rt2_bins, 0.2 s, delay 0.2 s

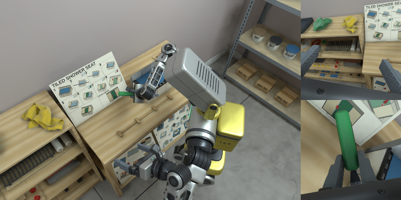R 473 -199 104, 58 -39 -71, 17 -80 57, 25. L 298 305 430, 89 -28 -37, -42 -81 -41, 110. Base. Camera 143 596 1196, 15 -57 -80, -96 -26 0

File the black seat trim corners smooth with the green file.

0 117 125 128 128 127 128 255 128 128 128 128 128 128 0 128 128 128
